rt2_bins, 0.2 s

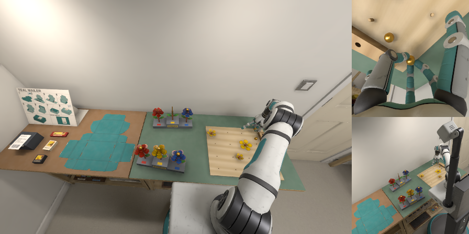R 651 -392 53, 0 0 -100, 97 -26 0, 17, tips 0 -17 146, 99 -32 140, 10 14 146, -10 13 146, -102 -33 139. Base. Camera 21 189 895, 64 4 -76, 7 -100 0

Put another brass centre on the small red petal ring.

0 129 147 149 128 128 120 251 128 128 128 127 129 129 128 128 128 128 127 128 129 128 129 128 128 128
